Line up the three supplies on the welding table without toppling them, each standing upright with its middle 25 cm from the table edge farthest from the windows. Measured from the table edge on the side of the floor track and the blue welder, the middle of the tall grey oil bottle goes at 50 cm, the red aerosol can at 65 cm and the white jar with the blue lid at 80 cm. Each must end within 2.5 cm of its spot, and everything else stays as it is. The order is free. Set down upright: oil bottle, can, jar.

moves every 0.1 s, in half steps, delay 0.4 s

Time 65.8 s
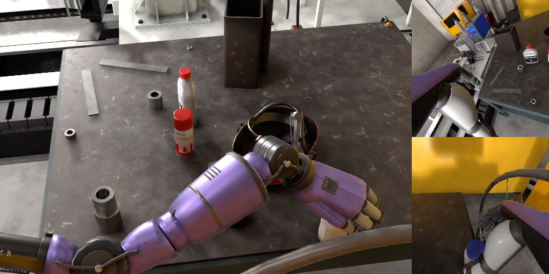C544 R586783474520590539589500454132t527503718i537661719m507661719r478662713l453659690e434741397 L313685599500600500439500421168t526519716i537318718m507317719r478316713l451319680e186649620

L496498498
hold
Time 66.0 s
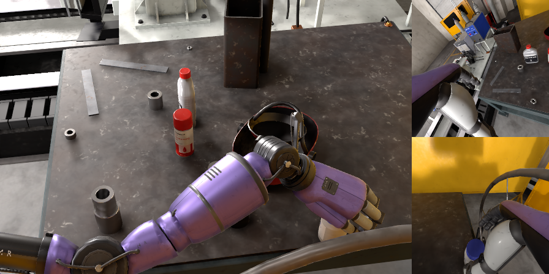C544 R586783474520590539589500454132t527503718i537661719m507661719r478662713l453659690e434741397 L313685599500600500439500421168t526519716i537318718m507317719r478316713l451319680e186649620

R496500498t500501500i500498500m500497500r500498500l499497501
R496520498t500509500i500489500m500489500r500489500l499489501
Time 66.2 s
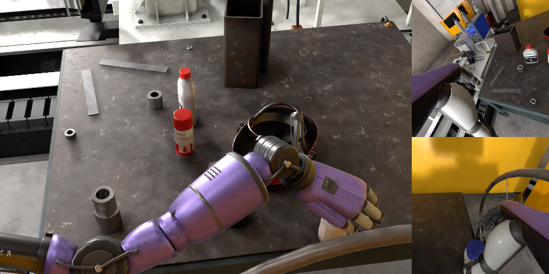C544 R586782473520590539589500454132t527503718i537661719m507661719r478662713l453659690e434741397 L313685599500600500439500421168t526519716i537318718m507317719r478316713l451319680e187649620

R496548500t500511500i500488500m500488500r500488500l499488500
R497568502t500510500i500488500m500488500r500488500
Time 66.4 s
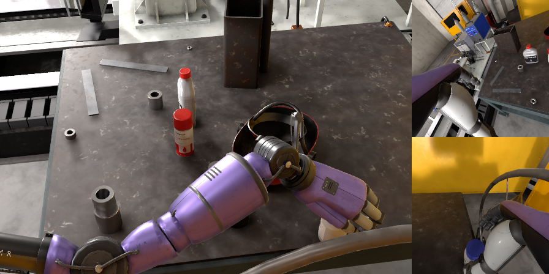C544 R586783473520590539589500454132t527503718i537661719m507661719r478662713l453659690e435741397 L313685599500600500439500421168t526519716i537318718m507317719r478316713l451319680e186649620

R497572499t500510500i500488500m500488500r500488500l500491499 L501498497
R496562498t500509500i500488500m500488500r500488500l500487500
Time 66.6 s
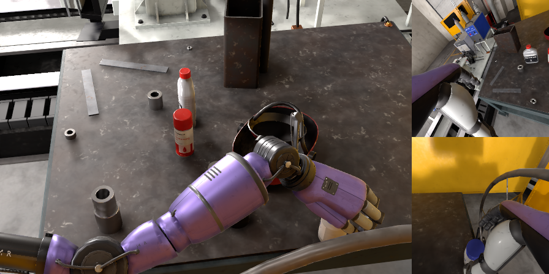C544 R586783473520590539589500454130t527504718i537659719m507660719r478661713l453655692e434741397 L313685599500600500439500421168t526519716i537318718m507317719r478316713l451319680e186649620

R495552496t500509500i500488500m500488500r500488500l500487500
R495540496t500510500i500488500m500488500r500488500l500488500
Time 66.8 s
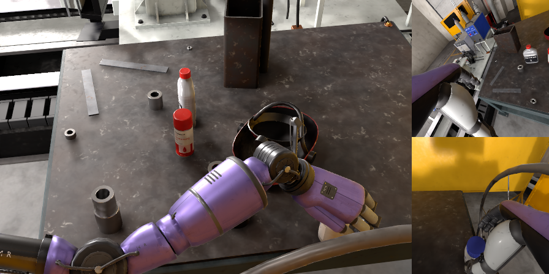C544 R586789474520590539589500454112t527512718i537650719m507650719r478651713l452645691e434743397 L313685599500600500439500421168t526519716i537318718m507317719r478316713l451319680e186649620

R496530498t500510500i500488500m500488500r500488500l500495500
R496516498t500510500i500499500m500488500r500488500l500496500
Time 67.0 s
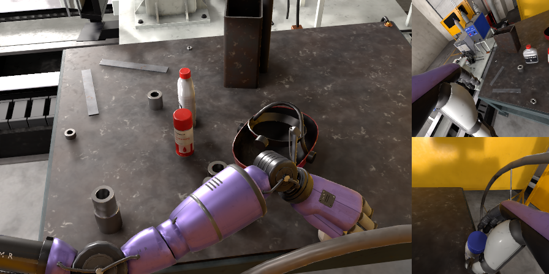C544 R586798474520590539589500454099t527518718i537642719m507643719r478644713l452641691e433746398 L313685599500600500439500421168t526519716i537318718m507317719r478316713l451319680e186649620

Rt500499500i500503500m500495500r500495500
Rt500506499i500496499m500500499r500497500l500499500
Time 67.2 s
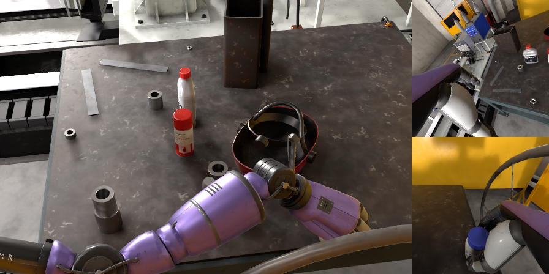C544 R586803474520590539589500454086t527523718i537635720m507635719r478636713l452631691e432749398 L313685599500600500439500421168t526519716i537318718m507317719r478316713l451319680e186649620

Rt500515497i500489498m500498498
R498500497t501524496i500486498m500495498
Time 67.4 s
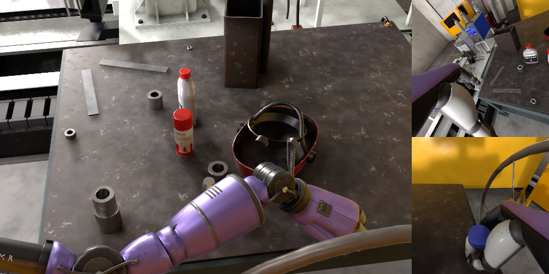C544 R586806474520590539589500454074t527529718i537628720m507628719r478628713l452627691e432750398 L313685599500600500439500421168t526519716i537318718m507317719r478316713l451319680e186649620

hold
Rt501523497i499486498m500492499r500497500l500498500
